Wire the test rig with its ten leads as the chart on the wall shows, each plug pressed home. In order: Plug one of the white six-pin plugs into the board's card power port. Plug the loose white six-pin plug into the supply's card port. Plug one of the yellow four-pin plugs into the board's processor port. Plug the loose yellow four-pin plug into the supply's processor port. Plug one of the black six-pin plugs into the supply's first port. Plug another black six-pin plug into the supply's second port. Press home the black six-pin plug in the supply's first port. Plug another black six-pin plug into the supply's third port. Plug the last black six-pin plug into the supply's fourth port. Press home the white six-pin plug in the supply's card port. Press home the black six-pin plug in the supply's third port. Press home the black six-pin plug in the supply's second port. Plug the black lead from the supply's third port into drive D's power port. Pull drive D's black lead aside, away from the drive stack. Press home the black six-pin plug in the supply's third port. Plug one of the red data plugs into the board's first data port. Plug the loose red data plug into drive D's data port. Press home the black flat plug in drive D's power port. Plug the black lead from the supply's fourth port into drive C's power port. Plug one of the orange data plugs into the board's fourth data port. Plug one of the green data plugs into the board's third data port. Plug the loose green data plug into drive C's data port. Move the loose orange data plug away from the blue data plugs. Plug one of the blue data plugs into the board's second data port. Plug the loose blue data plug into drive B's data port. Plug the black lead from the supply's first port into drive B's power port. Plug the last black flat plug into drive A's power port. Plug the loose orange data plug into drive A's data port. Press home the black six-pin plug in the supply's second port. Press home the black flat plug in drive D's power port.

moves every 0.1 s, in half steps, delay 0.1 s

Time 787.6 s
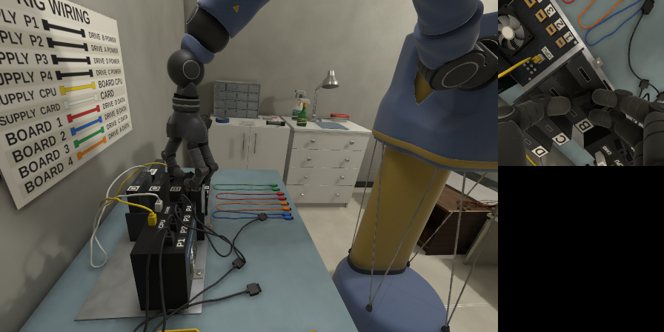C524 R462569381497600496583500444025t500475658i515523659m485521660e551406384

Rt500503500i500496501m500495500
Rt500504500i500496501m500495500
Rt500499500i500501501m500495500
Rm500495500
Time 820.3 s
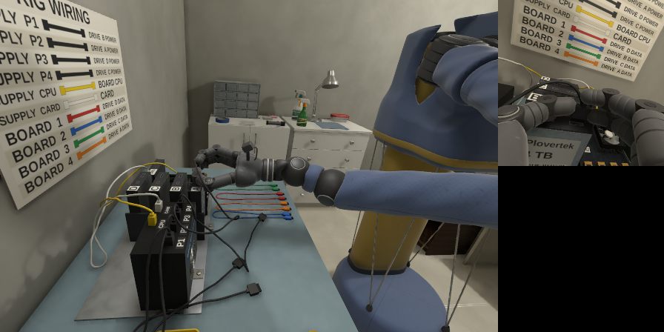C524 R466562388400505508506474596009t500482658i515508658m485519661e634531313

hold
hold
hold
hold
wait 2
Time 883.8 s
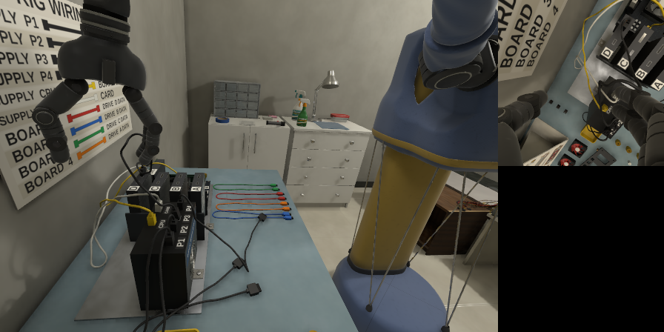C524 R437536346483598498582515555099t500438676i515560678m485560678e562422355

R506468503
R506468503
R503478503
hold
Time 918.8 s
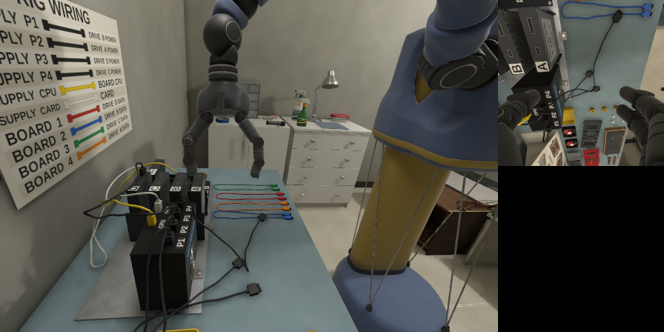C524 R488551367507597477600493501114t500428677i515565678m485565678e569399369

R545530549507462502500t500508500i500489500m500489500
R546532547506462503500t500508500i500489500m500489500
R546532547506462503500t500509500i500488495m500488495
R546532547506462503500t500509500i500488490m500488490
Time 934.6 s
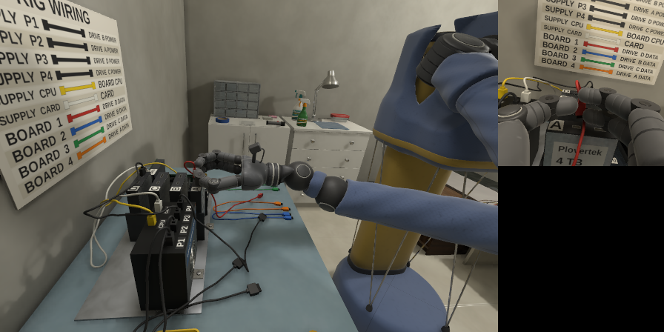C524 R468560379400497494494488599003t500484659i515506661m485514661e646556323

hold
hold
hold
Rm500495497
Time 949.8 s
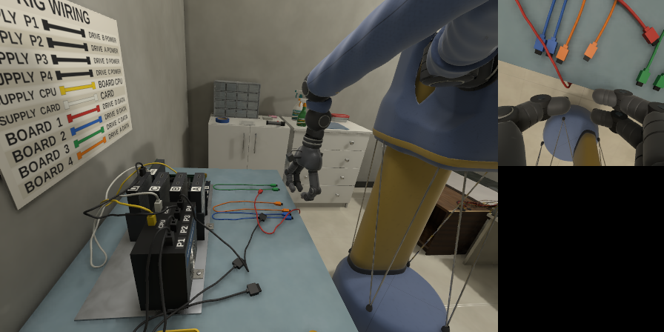C524 R547597422495600498462500593027t500475659i515524660m485524660e571456332

R447498515500464500500
R447496515499464501500
R449494516499464501500
R450496515499464501500
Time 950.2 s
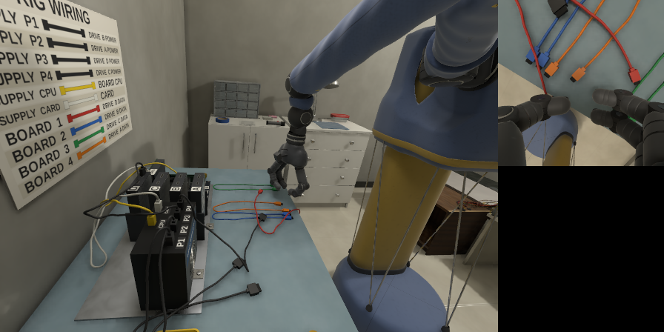C524 R535597425496600497439500579027t500475659i515524660m485524660e565457337

R449496514501464501500
R447496515501464501500
R447496515499464501500
R449498516499464501500
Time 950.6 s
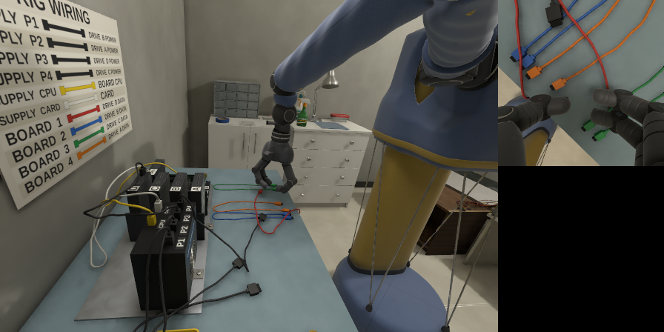C524 R523596427497600496419500559027t500475659i515524660m485524660e560459341

R449496514499464501500
R452496514500466500500
R470496510501480501500
R491498503500494503500
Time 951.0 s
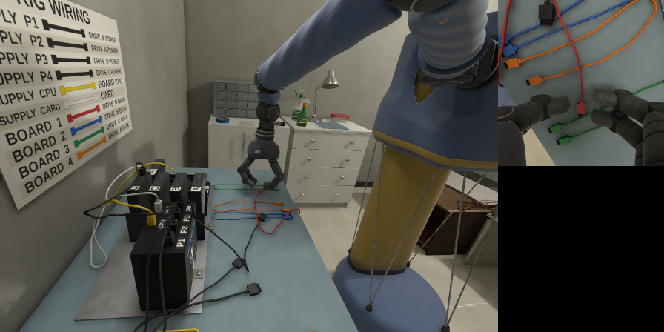C524 R512596430499600495407500537027t500475659i515524660m485524660e554462346

R503496500
hold
R503502503t500501500i500499500m500499500
R506524506499498499500e486510511
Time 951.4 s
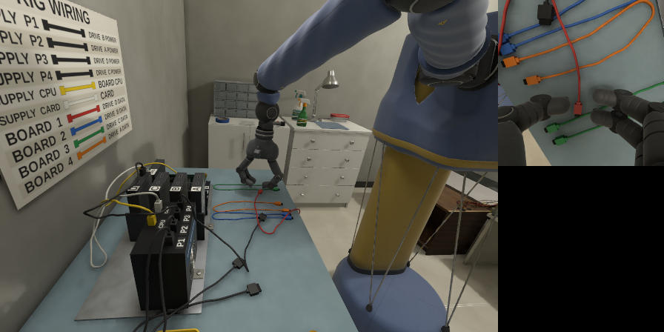C524 R512596430498600495407499536027t500475659i515524660m485524660e553462346

R508544506e479518518
R507542507
R507528504
R508514509
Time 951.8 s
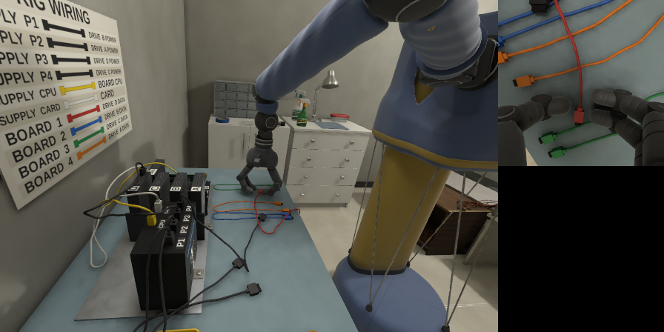C524 R513605431499600495406501535025t500475659i515523660m485523660e550465348

R507502516
R507498516
R505500514
R506500509
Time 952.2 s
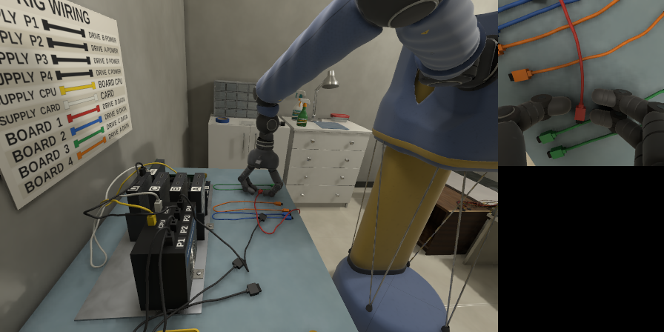C524 R514606433498600495406500535025t500475659i515523660m485523660e549466350

hold
hold
hold
R501502501
R501504501m500500501
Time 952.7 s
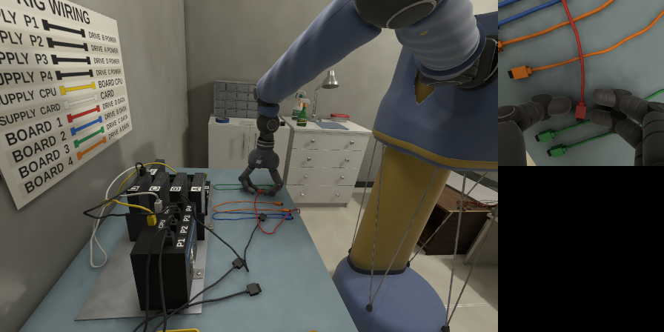C524 R514606434498600495406500535025t500475659i515523660m485523660e548466350

hold
hold
Rt500504500i500495500m500496501
hold
Rt500504500i500495500
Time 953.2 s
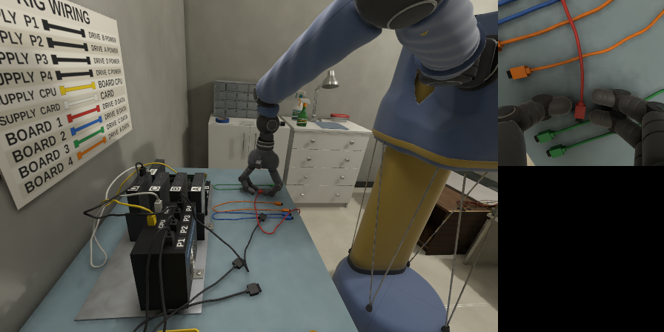C524 R514606434498600495406500535021t500477658i515521660m485522659e548467350

Rt500503500i500495500m500496501
R504502501t500503500i500495500
Rt500503500i500495500m500496501
Rt500503500i500495500m500496501
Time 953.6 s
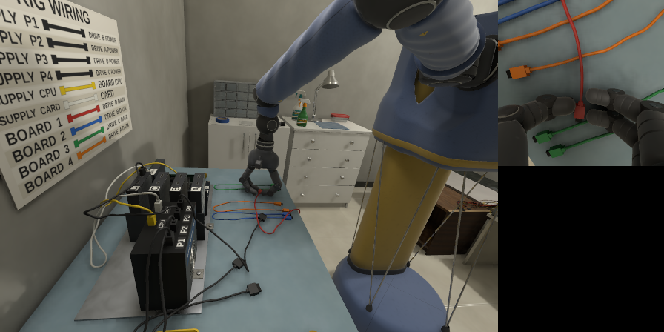C524 R514606434498600495406500535013t500481658i515515660m485518659e548467350

Rt500503500i500495500
Rt500504500i500495500m500496501
Rt500499500i500495500m500501501
Ri500494499
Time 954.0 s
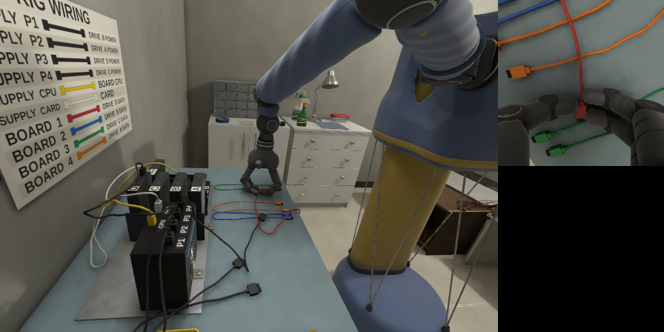C524 R514606434498600495406500535007t500484659i515510661m485517659e548467350

Ri500494499
Rt500501500i500499499
Rt500503499i500499498m500499500
Rt500505498i500497497m500497499
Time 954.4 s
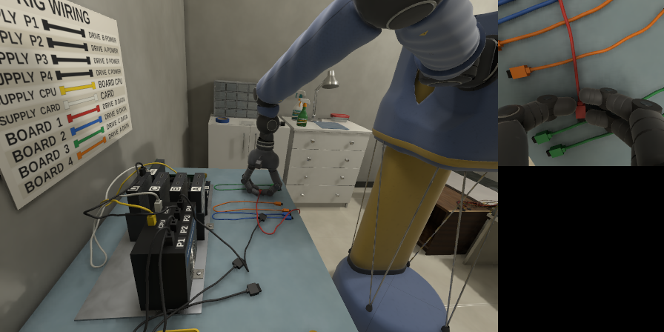C524 R514606434498600495406500535007t500483658i515507660m485517659e548467350

Rt500506497m500496499
Rt500505498i500496498
hold
hold
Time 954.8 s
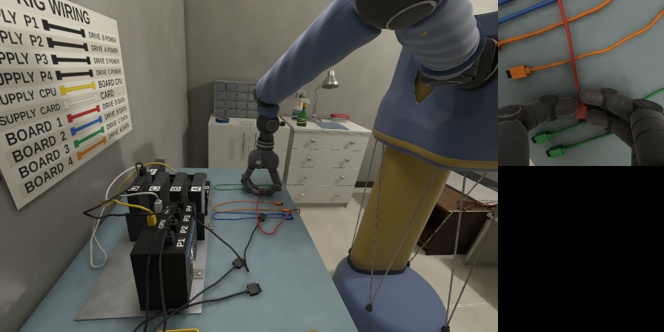C524 R514607434498600495406500535005t500485657i515507660m485517658e548467350

R503496500
R503490500
R501480499
R500470497i500496498m500495499
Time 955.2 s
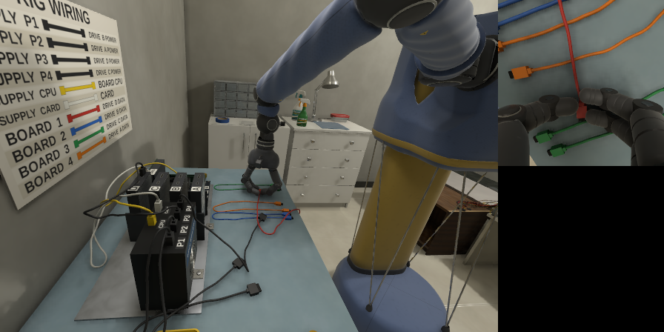C524 R514605433498600495406500535005t500485657i515507660m485517659e549466350

R497462494
R499462493
R500474497t500505498i500495498
hold
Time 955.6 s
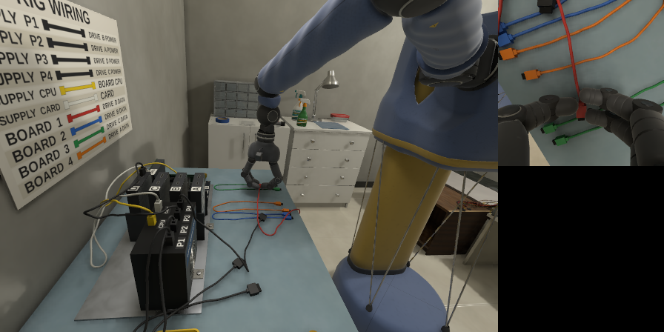C524 R514598432498600495406500535005t500485658i515507660m485517660e551463348

hold
Ri500495497m500495498
hold
hold
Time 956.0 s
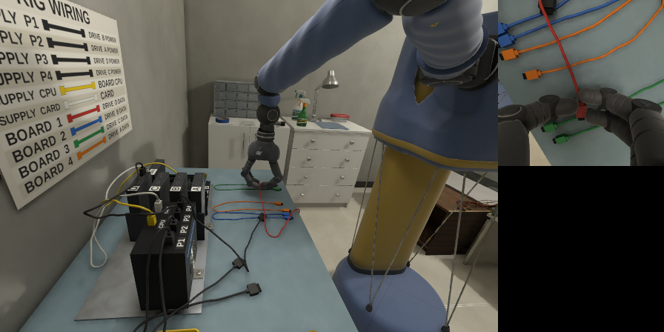C524 R514598432498600495406500535004t500485658i515506660m485517660e551463348

hold
hold
hold
R499490499497514503500
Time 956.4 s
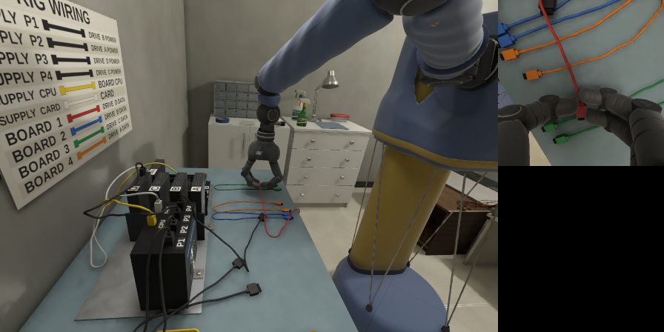C524 R514598432498600495406500535004t500485658i515506660m485517660e551463348

R497484497494530503500
R499482496493536504500
R499482496493536504500
R497480494493536504500
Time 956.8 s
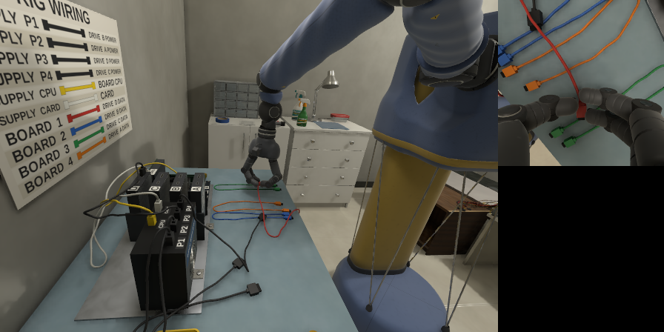C524 R513595431494600492416500554004t500485658i515506660m485517660e551460349

R497480494493536504500
R499482496494536506500
R499482496494538506500
R497480494494536506500
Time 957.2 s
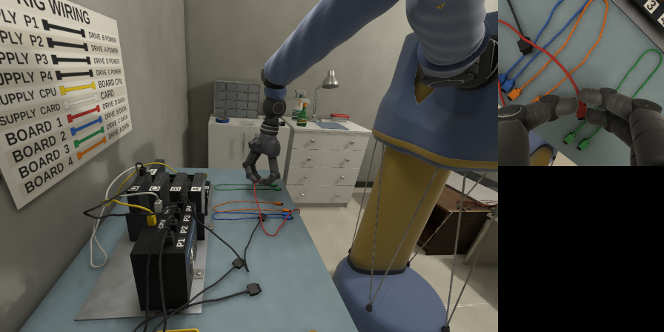C524 R512592429488599490434500575004t500485658i515506660m485517660e552456349

R496480496496536507500
R497482494494536508500
R496480493494534511500
R494478491494534514500
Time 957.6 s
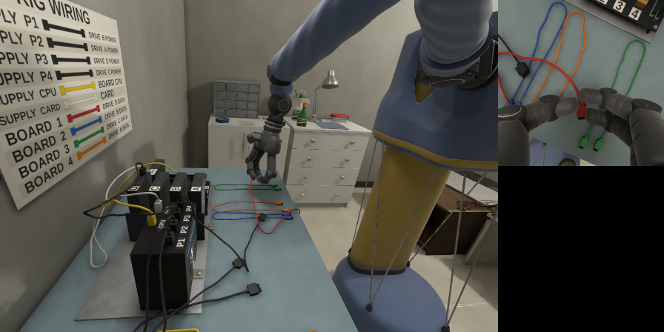C524 R510588427480597490457501590004t500485658i515506660m485517660e555452347

R494478489493534515500
R492478486493532518500t500506498
R490478484493528521500
R486476483491526525500m500495498
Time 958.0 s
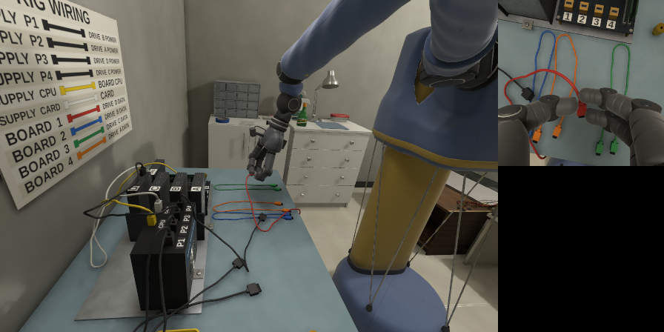C524 R508584424466594492480501598004t500485658i515506660m485516660e561449342

R485476481491524528500i500495497
R483476477494520531500
R483476477494516534500
R482478476492512535500
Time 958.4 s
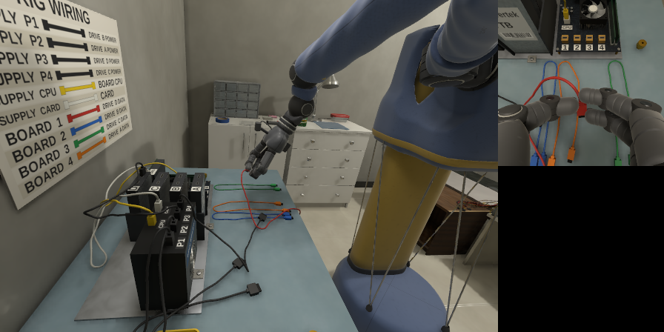C524 R503579420446584494496505600003t500485659i515506660m485516660e571450334

R480480477494510537500
R482480479495506535500e587590432
R483482480494504534500
R485484484495502530500
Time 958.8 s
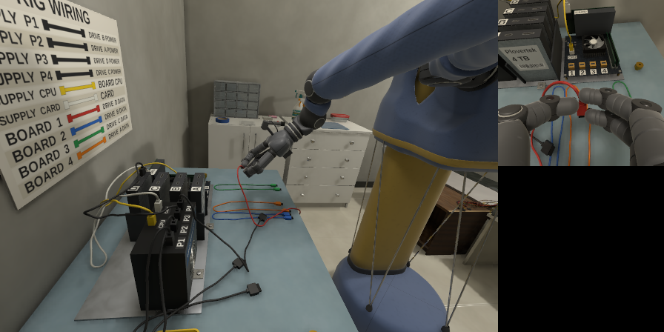C524 R498575414426567494500509600003t500485659i515506660m485516660e585462322

R489488489497500523500
R492490491497500520500
R492490494498502518500
R490488493498502518500
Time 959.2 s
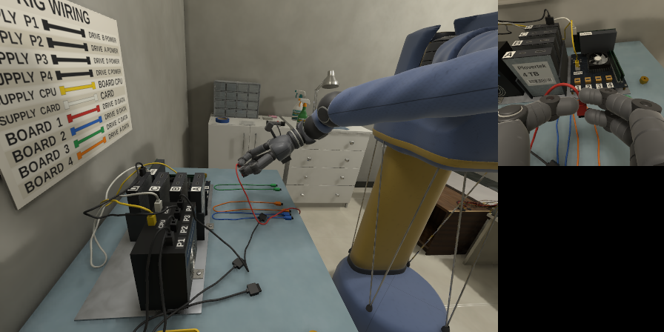C524 R495573411417555492498513599003t500485659i515506660m485516660e603485312

R489488491497502520500
R489488491497500520500
R490488490497500520500
R490488490497502520500
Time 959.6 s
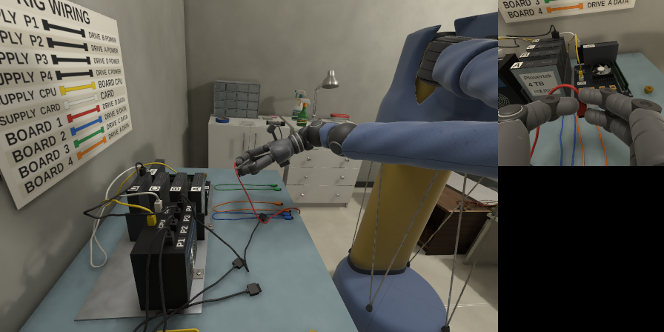C524 R493571409411545491497515599003t500485659i515506660m485516660e621513310

R485488487495502524500
R480486483495500530500
R476484478492498535500
R471484476491498539500m500495498e535610547
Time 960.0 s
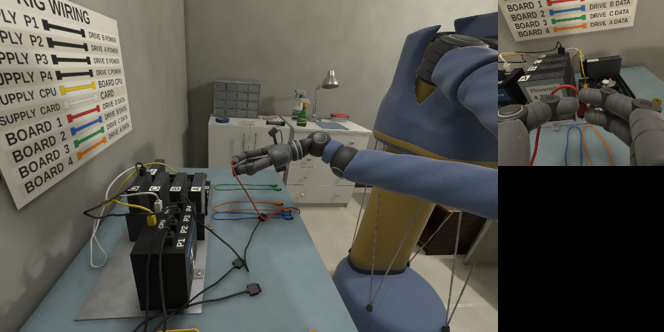C524 R489568405405529490495517598003t500485659i515506660m485516660e633537315

R461488474491498537500e515578538
R455492480494500528500e495548527
R452498485496500518500e480526517
R455500488e469506508
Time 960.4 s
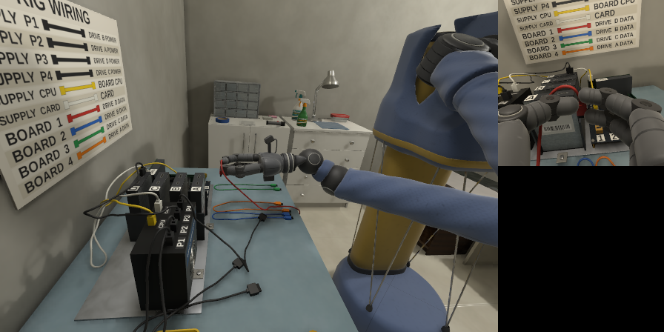C524 R480567399401508489491521597003t500485659i515506660m485516660e636553322

R463500488e473494501
R480500483i500494497e490484493
R495496480e500480489
Re500486492
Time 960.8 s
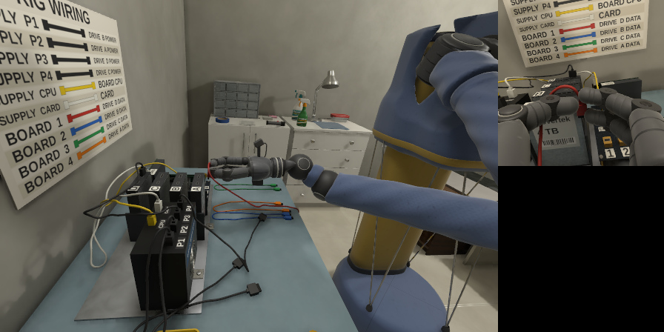C524 R474567396401505488490521597003t500485659i515506660m485516660e632553323

hold
hold
hold
R497498500
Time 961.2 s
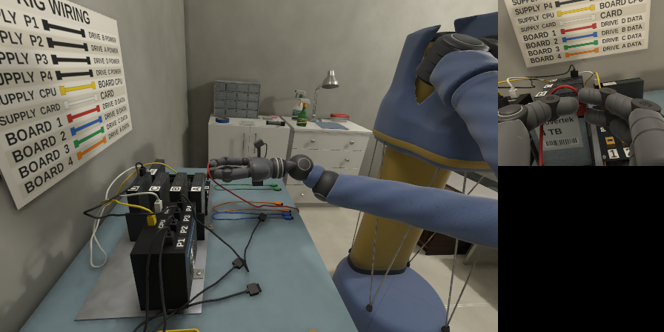C524 R474567395401505489490521597003t500485659i515505660m485516660e633551322

R492498500t500506496
R490498501
R493498501
R496498501
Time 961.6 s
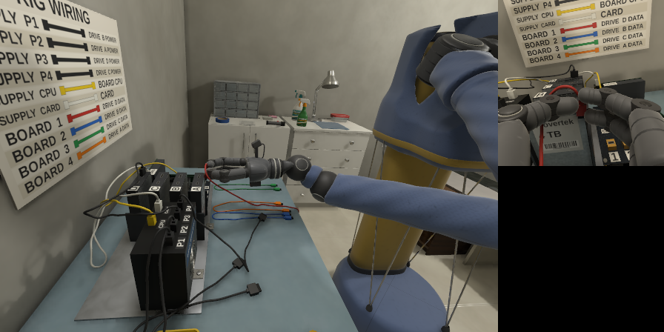C524 R472568395401505489490521597003t500485659i515506660m485515660e632551322

hold
hold
hold
R497498500t500506497
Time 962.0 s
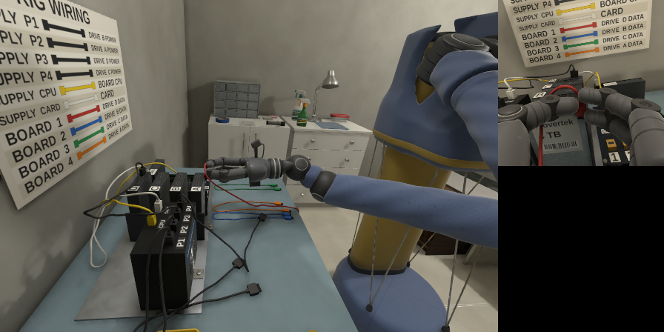C524 R472568395401506489490521597003t500485659i515506660m485515659e631551322

R494498500t500505498i500496498m500496499
R492498500t500504498m500497500
R492498500i500497498
R492498500
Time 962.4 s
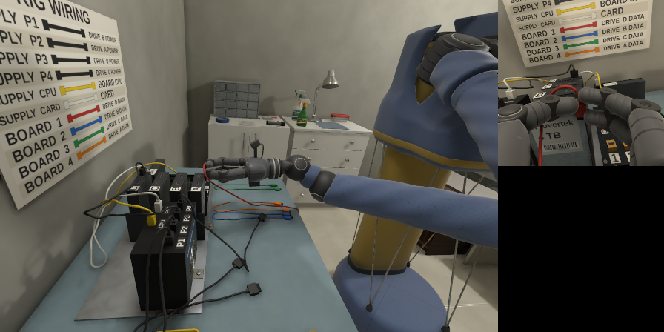C524 R471568394401506489490521597003t500485659i515506661m485515659e631551322

R489498500t500504499m500498501
Rt500503499i500497499
hold
hold
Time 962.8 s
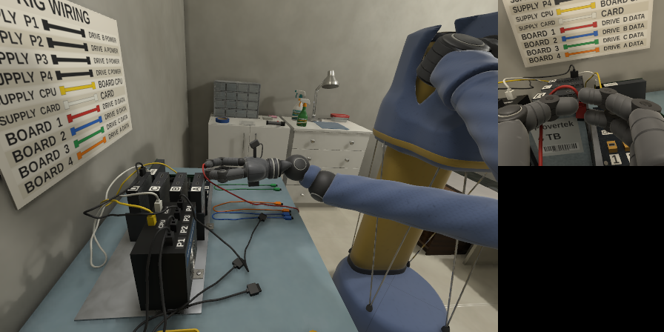C524 R471568394401506489490521597003t500485658i515506660m485515659e631551322

hold
R492498500i500498499m500498500
R492500500m500498500
R492500500t500502500
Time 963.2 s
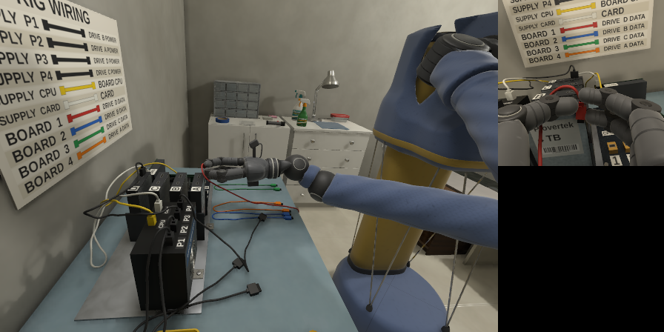C524 R470567394401506489490521597004t500485658i515506661m485516660e630551322

hold
hold
hold
hold
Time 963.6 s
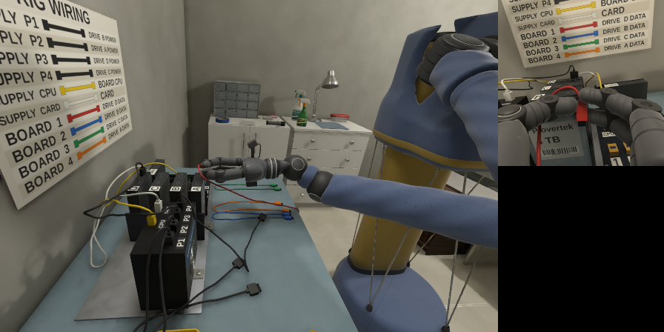C524 R469568394401506489490521597005t500484658i515506660m485517661e630551322

hold
hold
R503492503
R503484503e494490497
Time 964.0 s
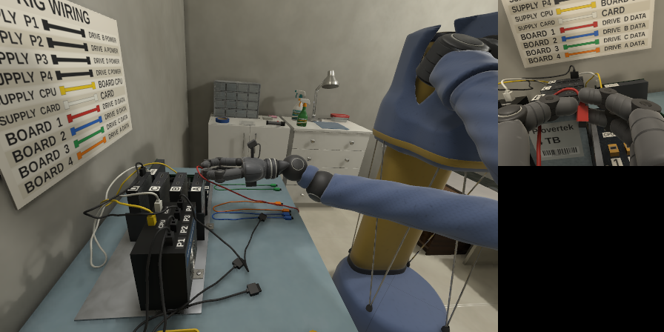C524 R469568394401505488490521597004t500485658i515506660m485516661e629551322

R500478503e492486494
R499476501e489484494
R493476501e486484494
R486476500e482482496
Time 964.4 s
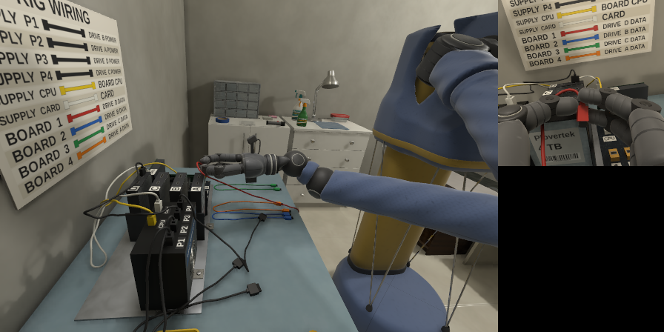C524 R469564394401506488490521597003t500485658i515505660m485517661e629549321

R477484500e477488500
R473494501e475494503
R472498500e473496504
R470498498e473494504
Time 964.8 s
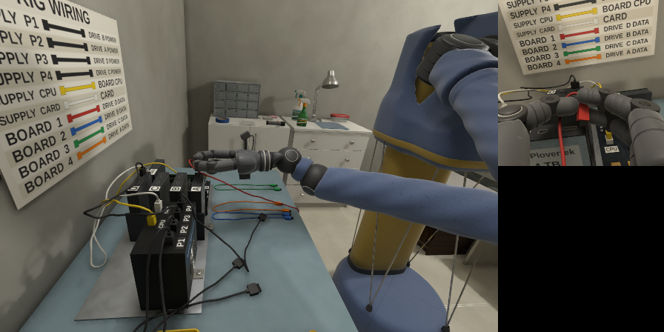C524 R463562394401505488490521597002t500485658i515504659m485516661e625547321

R472496500e473494504
R475496500e474496505
R484498501e484498504
Re491498503
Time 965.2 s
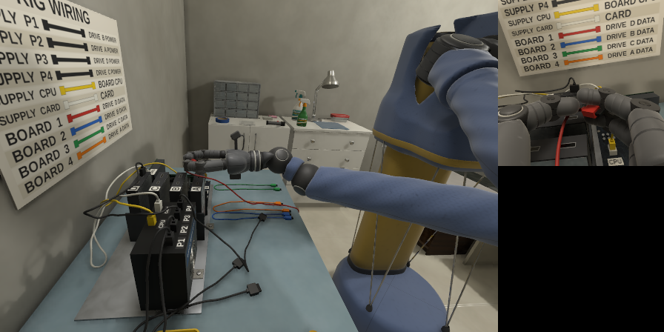C524 R457562393401505488490521597000t500486658i515504659m485515660e620546321

hold
hold
hold
R506494503
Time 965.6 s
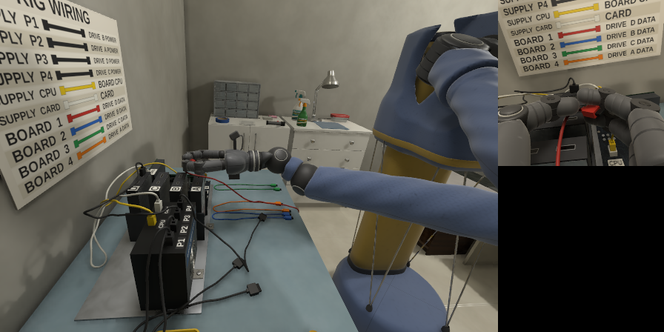C524 R457562393401505488490521597000t500486658i515504659m485514660e619546322

R518484504501500499500t500501500i500499500
R535476508503498494500
R549482513504496482500e514460478
R554492518506496472500t500501500i500499500m500499500e509434469
